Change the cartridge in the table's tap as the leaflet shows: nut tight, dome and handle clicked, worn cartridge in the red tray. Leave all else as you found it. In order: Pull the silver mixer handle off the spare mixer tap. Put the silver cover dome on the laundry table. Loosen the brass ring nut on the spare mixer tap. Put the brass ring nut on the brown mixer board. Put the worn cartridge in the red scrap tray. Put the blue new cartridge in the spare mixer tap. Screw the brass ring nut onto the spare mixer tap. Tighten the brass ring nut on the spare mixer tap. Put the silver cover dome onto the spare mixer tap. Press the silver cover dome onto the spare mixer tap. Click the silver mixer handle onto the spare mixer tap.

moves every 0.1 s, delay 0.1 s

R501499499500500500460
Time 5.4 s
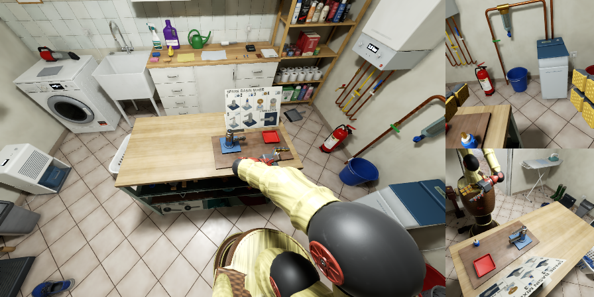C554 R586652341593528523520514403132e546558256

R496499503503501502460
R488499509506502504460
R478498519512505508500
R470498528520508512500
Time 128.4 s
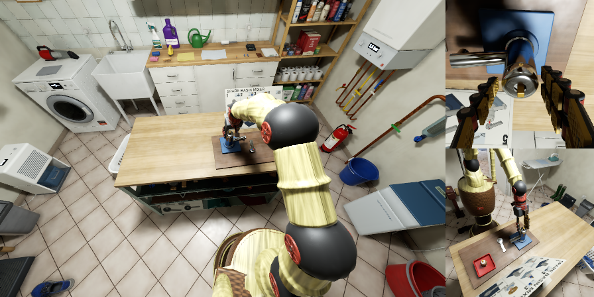C554 R515683415493595531402500478060e537559307

R500491501488500497500
R500491502485500497500
R500492501485500497500
R501491501486500497500
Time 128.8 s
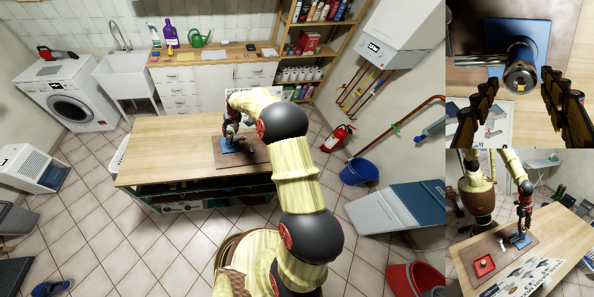C554 R515681415498599511403500478060e536564315

R501491500488500498500
hold
R501497498498500500500
hold
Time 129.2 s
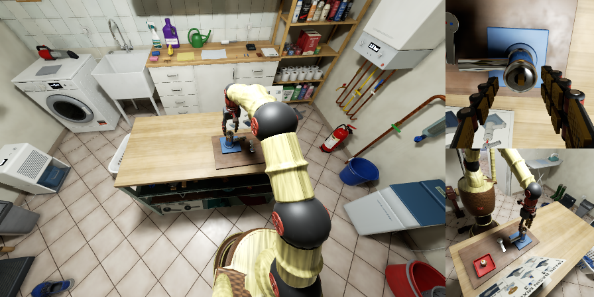C555 R515679415499600500403499478060e535568319

hold
R500498499500501500463
hold
hold
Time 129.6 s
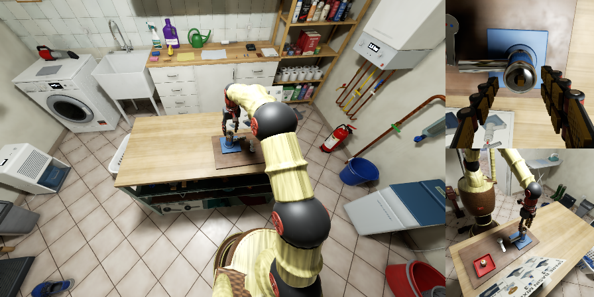C554 R515679416500600500402499478060e535568320

hold
hold
hold
hold
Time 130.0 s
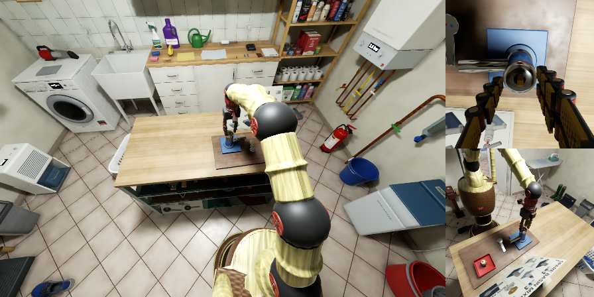C554 R515679416500600500402499478035e535568320

hold
hold
hold
R501499499
R501501498
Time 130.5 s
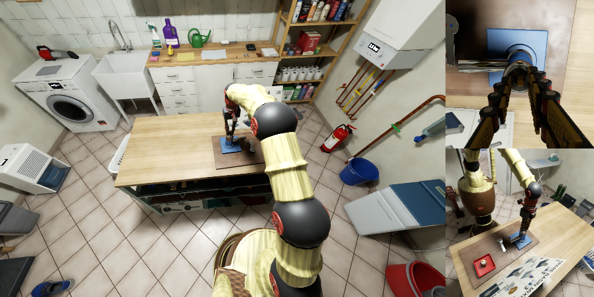C554 R515679416500600500402499478023e535568320

R501503498
R501504498
R501504498
R501506498
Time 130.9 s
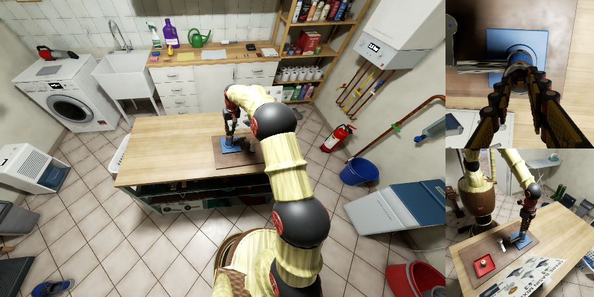C554 R515680416499600500402499478023e535569321

R501508498
R502510498
R502513498
R502515497
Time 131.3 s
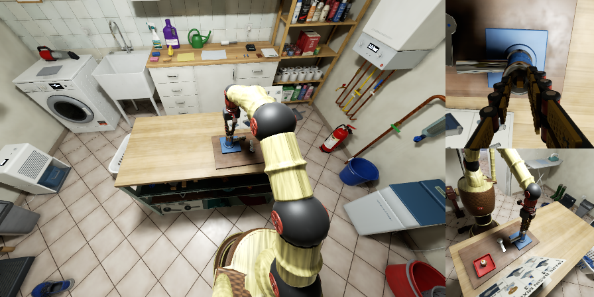C554 R514680417499600500402499478023e535569322

R502517497
R502519497
R501499500500500500500
R501499499500500499500
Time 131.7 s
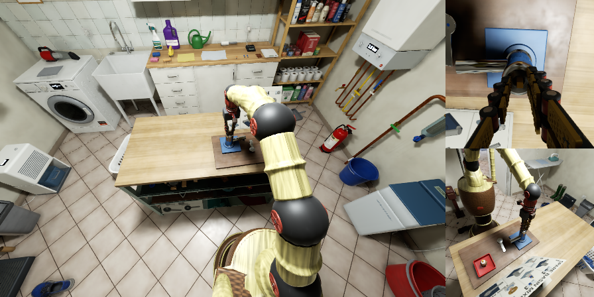C554 R514680418498600500402498478023e534570324

hold
hold
hold
hold
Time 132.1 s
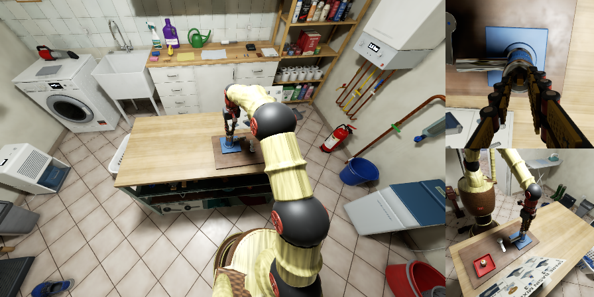C554 R514680416499600500402499478023e535569321

hold
hold
R502500497
R502503497
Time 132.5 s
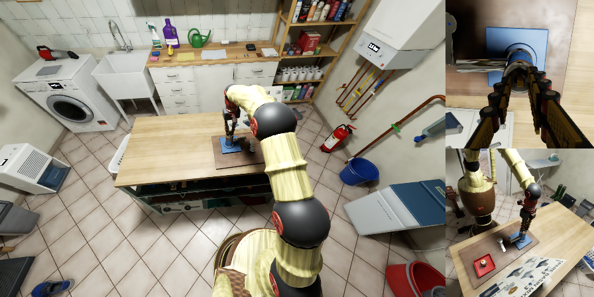C554 R515680416499600501402499478023e535568320

R502505497
R502507497499500499500
R502510496
R502512496
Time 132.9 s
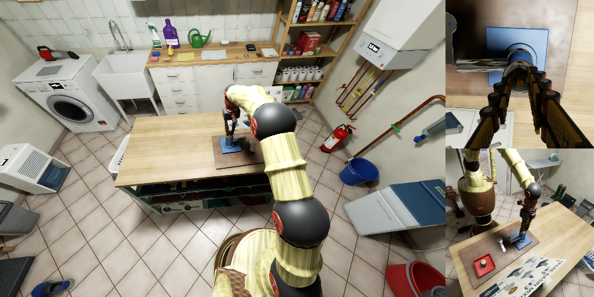C554 R515680417500600501402500478023e534569322

R502514496
R502516495
R502518495
R502520495
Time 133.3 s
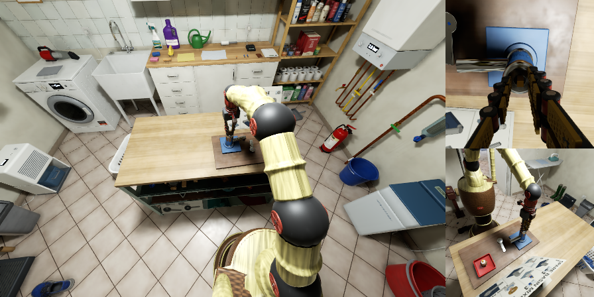C554 R514681418500600501402500478023e534570323

R503523495
R503525495
R501499500500500500500
hold
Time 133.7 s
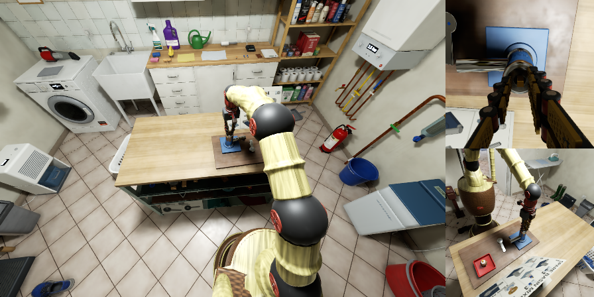C554 R514680418499600500402499478023e534570324

hold
hold
hold
R501500496
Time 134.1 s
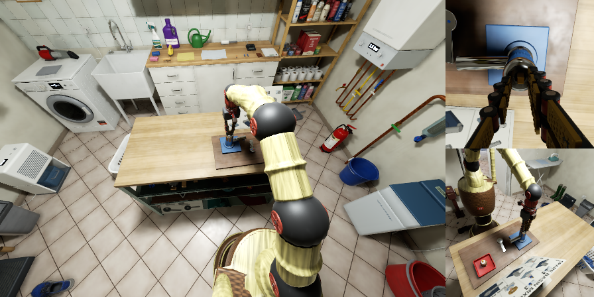C554 R514680417499600501402500478023e535569321

R501497496500500500540
R503483496501501500540
R509468495502502500540
R526470488503503501540
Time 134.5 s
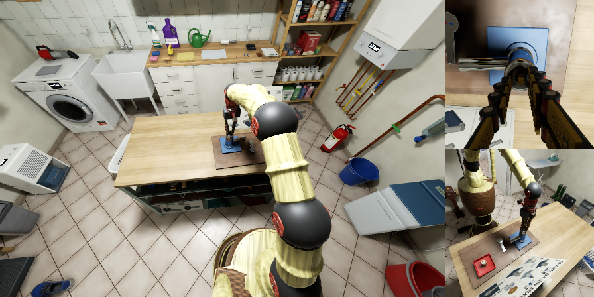C555 R516674416500600503402500480024e536565317

R543485480504504501540
R552495477505505501500
R553497478505506501500
R551502478505507500500
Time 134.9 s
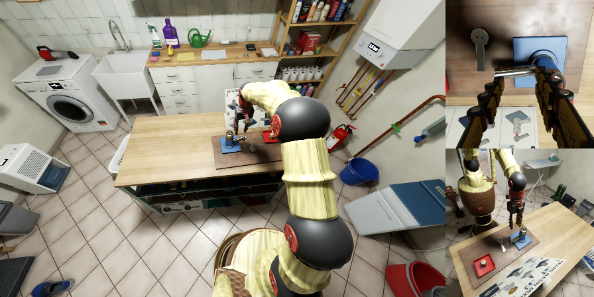C554 R538671407498599511401499488058e545555307

R549507479506507500500
R540522482506507500500
R529537487505506500500
R515547493504505499500
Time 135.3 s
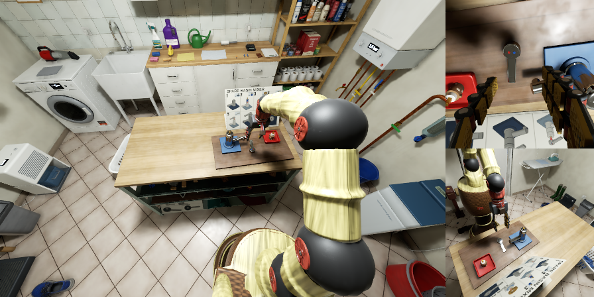C554 R552680401498598518400499497064e552553302

R505546498503504499500
R500537499502503499500
R500525499
R500510499
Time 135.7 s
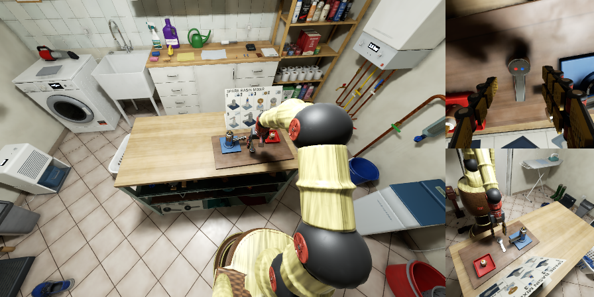C554 R554697400501598521400500502064e552559306

R500502498501500500500
hold
hold
hold
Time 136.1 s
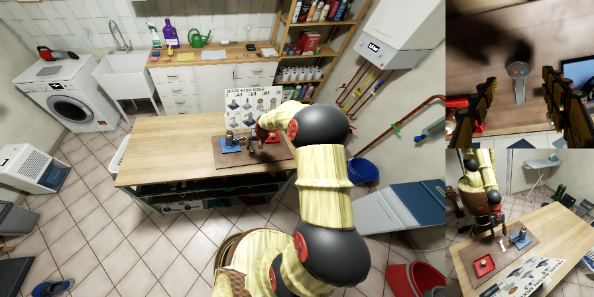C554 R554698400501598522400500502064e552559307

hold
R501511501
R502522503
R502526504
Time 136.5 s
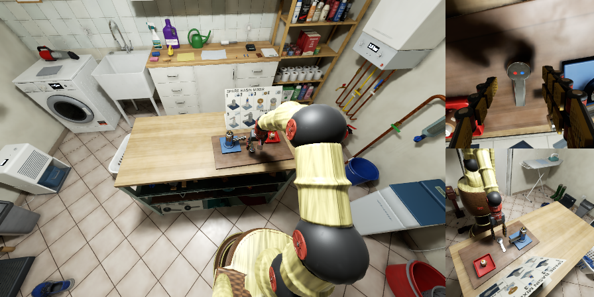C554 R554703401501598522400500502064e552562310

R501521505
R501515502
R501509500
R501503500
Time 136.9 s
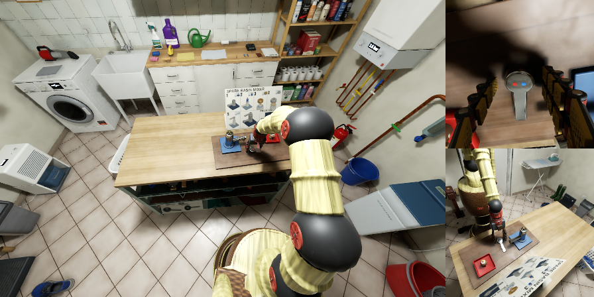C554 R554711402501598522400500502064e552567314

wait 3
R500498498500500500460
R501498498500500500460
R501498499500499500460
hold
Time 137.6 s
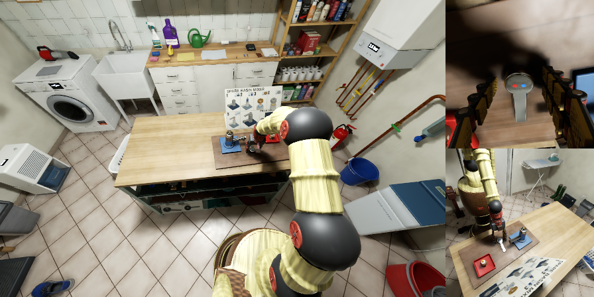C554 R554711403501598522400500501064e552567314

hold
R500498499500501501460
R500498498500501501460
R501498499500500500460
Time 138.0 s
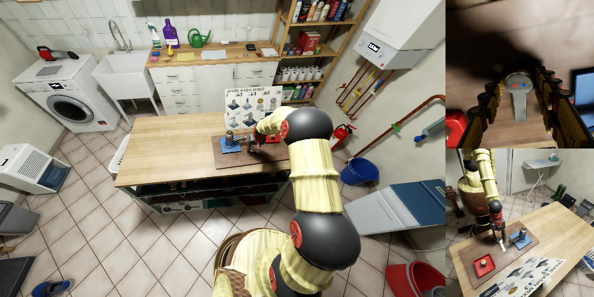C554 R554711403500598522400500502041e552567314

R501498499501499500490
R501498499501500500490
R501498498500500500490
hold
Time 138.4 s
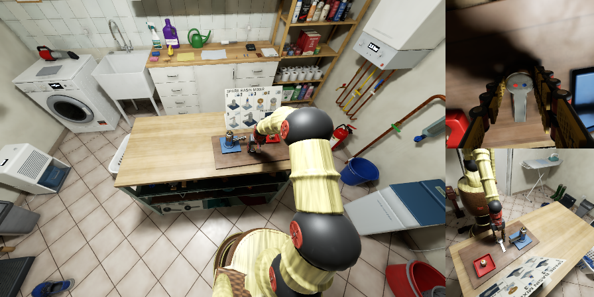C554 R554711403500598522400500501041e552567314

R501493499
R501482499
R501467499501505500500
R501454499501512500500
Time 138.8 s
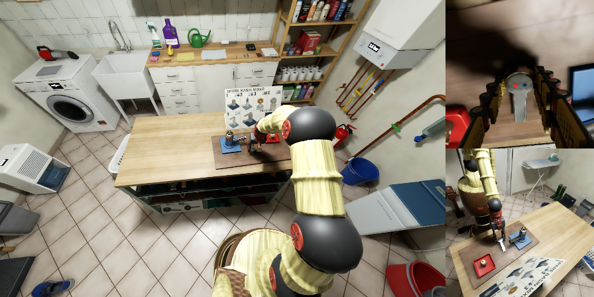C554 R554705402501597522400500504041e552563310

R501446499502520500500
R500444499502526499500
R497446501502530499500
R493449503502533498500
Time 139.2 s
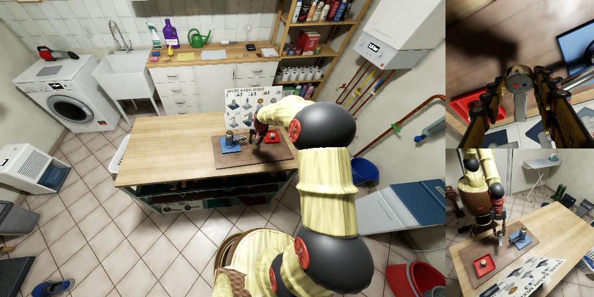C554 R554682403510597524408500539041e549553301

R484456506503533498500
R474464509503533498500
R464474511502533498500
R457484514502533497500
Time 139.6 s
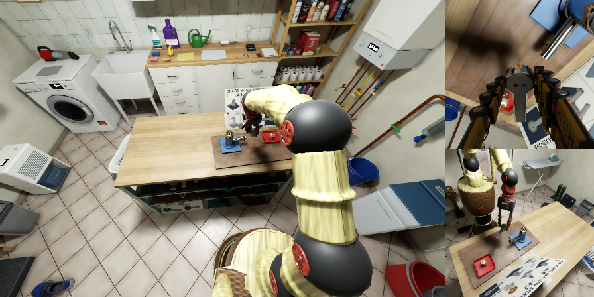C554 R543667407523595519437500578041e541552301

R453493515502532497500
R451497515502530498500
R455498513501524498500
R463499511501517499500
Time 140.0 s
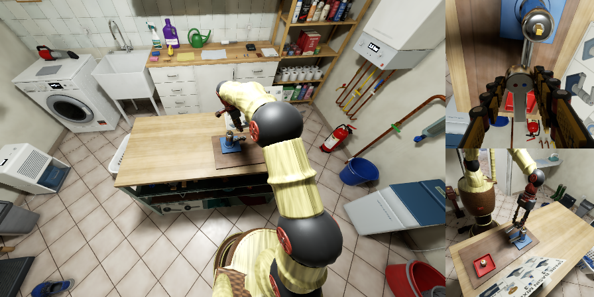C554 R523665413534594507476501597041e529563313

R473500507501509500500
R483500504
R491500501
hold
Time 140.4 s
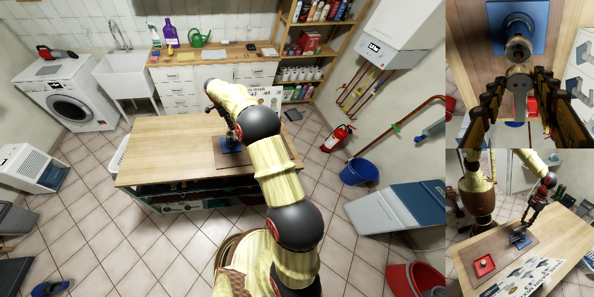C554 R514666416535594505484500599041e524568317

R500499499
R501498499500501500500
hold
hold
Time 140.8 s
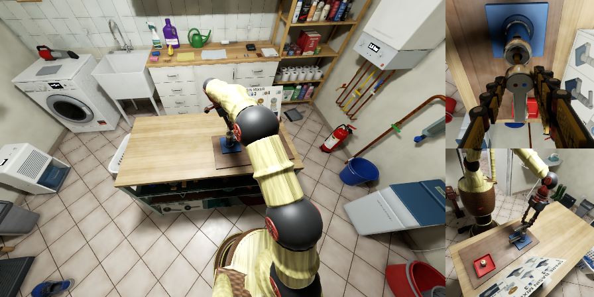C554 R514666416535594505485501599041e524569318

R501506498500499500500
R501513497500498500500
R501515497
R500510498501499500500
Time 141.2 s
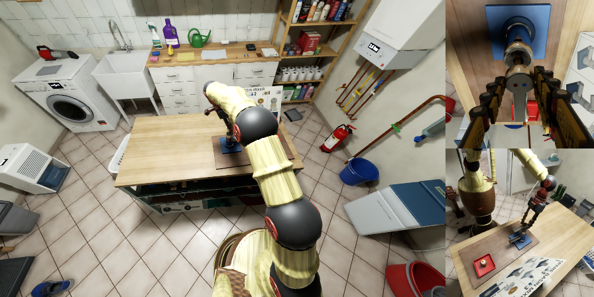C554 R514671416535594505483501599041e523570318

R501507498
R501504498
R501501498
R501499498500499500500
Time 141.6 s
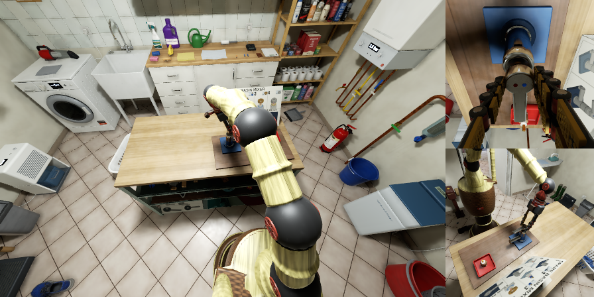C554 R514674416535594506483500599041e523571318

hold
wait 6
R502498498
R503499498502500501500
R504500498
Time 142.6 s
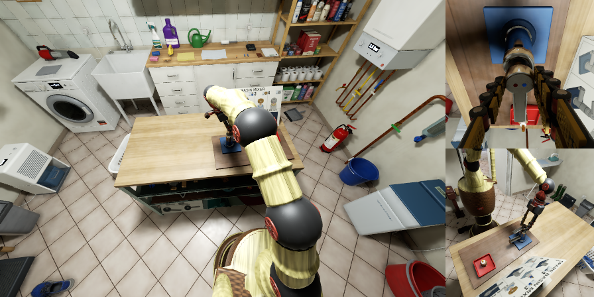C554 R514674416534594506482500598041e524570318

R503501498501500501500
R501503499
R500503499
R501498499
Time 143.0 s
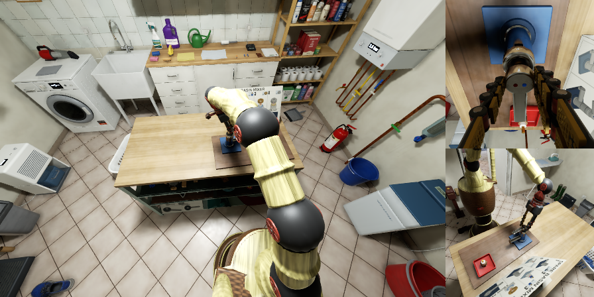C554 R515675416533594508482498598041e524570318

hold
hold
hold
hold
